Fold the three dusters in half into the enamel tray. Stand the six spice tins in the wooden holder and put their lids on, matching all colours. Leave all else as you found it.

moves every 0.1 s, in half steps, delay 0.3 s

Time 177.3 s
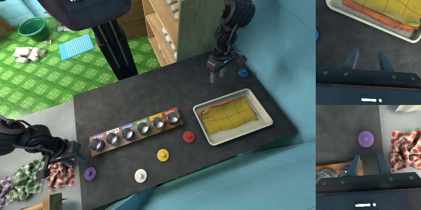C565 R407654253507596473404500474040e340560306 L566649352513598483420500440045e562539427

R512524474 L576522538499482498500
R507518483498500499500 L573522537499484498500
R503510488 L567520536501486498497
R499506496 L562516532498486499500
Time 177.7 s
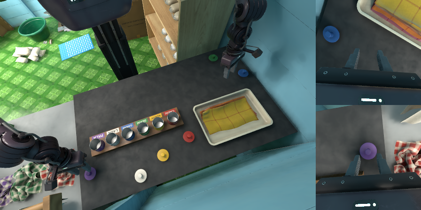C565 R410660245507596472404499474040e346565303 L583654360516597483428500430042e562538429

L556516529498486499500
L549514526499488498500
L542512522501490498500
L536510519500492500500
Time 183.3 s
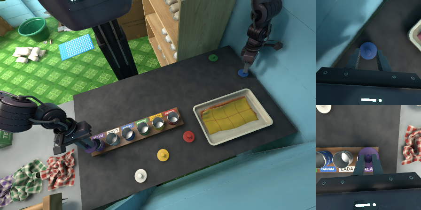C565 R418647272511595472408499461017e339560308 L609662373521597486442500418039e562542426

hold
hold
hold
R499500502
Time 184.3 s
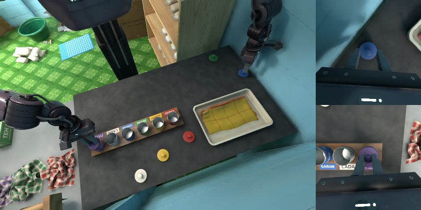C565 R419650274512595473408500460017e339561307 L609662373521597486442500418039e562542426

R498504501
R498504501
R498504501
R498504501
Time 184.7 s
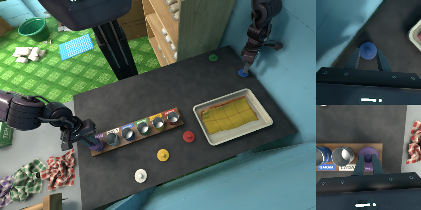C565 R419651274512595473408500460017e340561307 L609662372521597486442500418039e562542426

R498504501
R498504501
hold
hold
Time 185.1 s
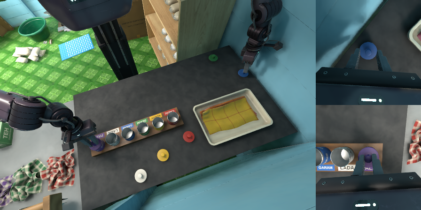C565 R419652274512595473408500460017e340562307 L609662373521597486442500418039e562542426

R498506501
R498508501
R498510501
R498512501
hold
R498514501
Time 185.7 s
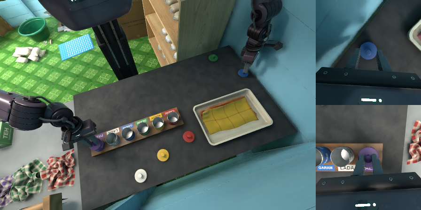C565 R419652274512595472408500460017e340562307 L609662373521597486442500418039e562542426

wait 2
R496508501
R496502501
R496498501 L496496499
R497494503
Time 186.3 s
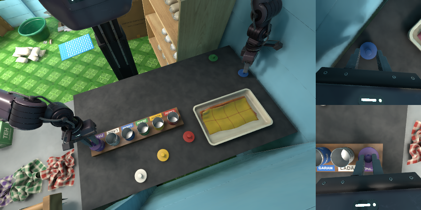C565 R419652274512595472408500461017e340562308 L609662373521597486442500418039e562542426

R497492503
hold
R498496501
hold
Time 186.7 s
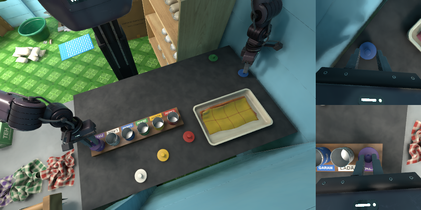C565 R419652274512595473408500460017e339561308 L609661372521597486442501418039e562542426

hold
R498500499
hold
R498494501
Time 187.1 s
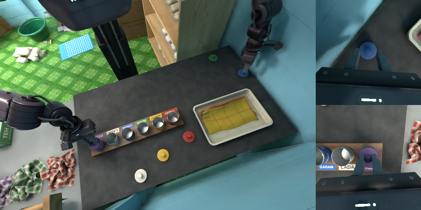C565 R419651274512595473408500460017e339561308 L609662372521597486442500418039e562542426

R498490501
R496490499
R496490501
hold
hold
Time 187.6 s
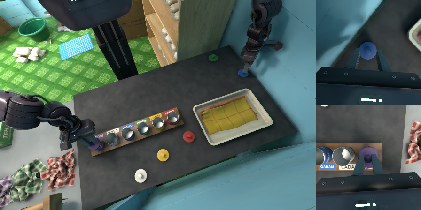C565 R419650274512595473408500460017e339561307 L609662372521597486442500418039e562542426

R498504499
R500506500
R499508502
R498508501
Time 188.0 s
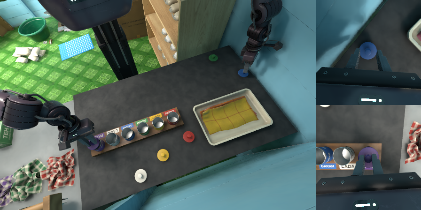C565 R419649274512595473408500460017e339561307 L609662372521597486442500418039e562542426

R496508501
R498508501
R498506501
R498506501
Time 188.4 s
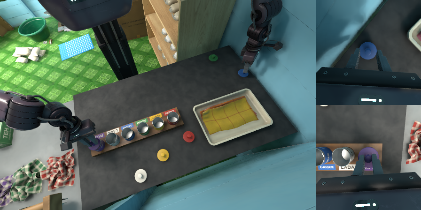C565 R419651274512595473408500460017e339561308 L609662372521597486442500418039e562542426

R498506501
R498506501
R497510503
R497514503
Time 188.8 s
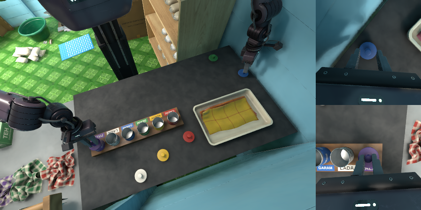C565 R419652273512595472408500461017e339562308 L609662372521597486442500418039e562542426

R497516503
R498520501
R497522503
R495524503
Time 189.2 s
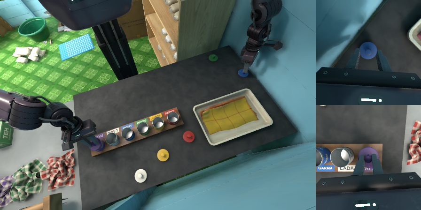C565 R419652273512595472408500461017e339562308 L609662373521597486442500418039e562542426

R495524503
hold
hold
R495518503
R495512503
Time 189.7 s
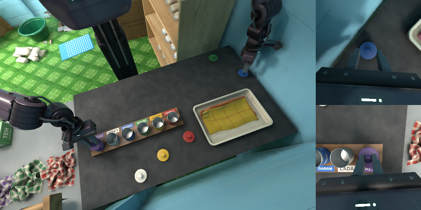C565 R419653273512595471408500461017e339562308 L609662373521597486442500418039e562542426

R495506503
R495500503
R497496503
R497494503
R498492501
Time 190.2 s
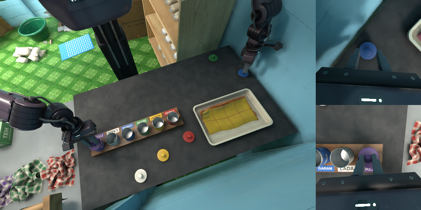C565 R419653273512595472408500460017e339562308 L609662372521597486442501418039e562542426

R498494501
hold
hold
R498502501
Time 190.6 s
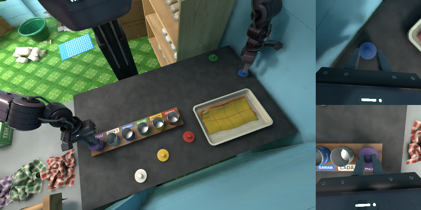C565 R419652274512595473408500460017e339562308 L609661372521597486442500418039e562542426

R498504501
R498506501
R498504501
R498504501
hold
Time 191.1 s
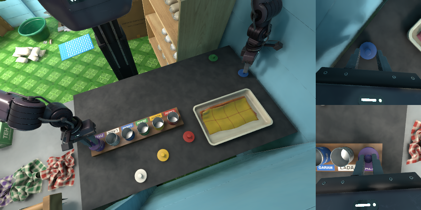C565 R419652274512595473408500460017e339562308 L609661372521597486442500418039e562542426

hold
hold
R498502501502500501513
R498500501
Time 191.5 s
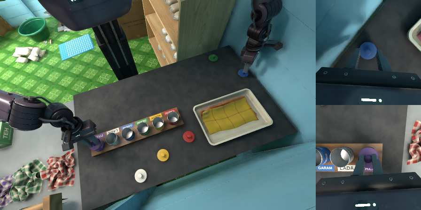C565 R419653274512595472408500460017e339562308 L609662372521597486442500418039e562542426

hold
hold
hold
hold
hold
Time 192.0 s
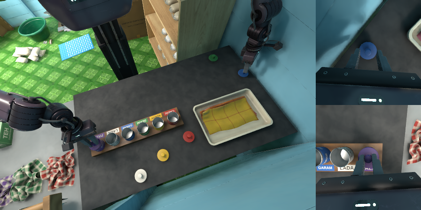C565 R419653274512596473408500460025e340562308 L609662372521597486442500418039e562542426

hold
R498488501
R498478501
R503468497
R509466492500498500503
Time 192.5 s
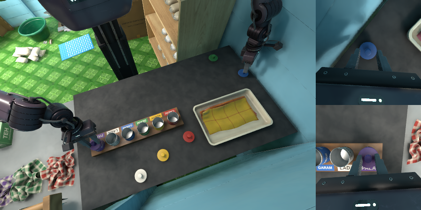C565 R419652274512596473408500460030e339562308 L609662372521597486442500418039e562542426

R526476480
R544490469500496500505
R553496461501496502500e558518463
R553498459501496502503
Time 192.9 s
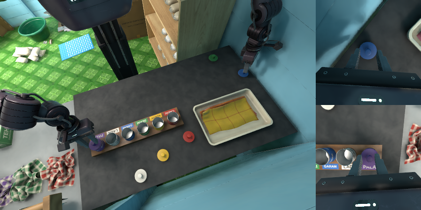C565 R422646271512596473409500460030e342562306 L609661372521597486442500418039e562542426

R555498460502494501500
R555500461502494501500
R553502461502496501500
R555506461500496500500
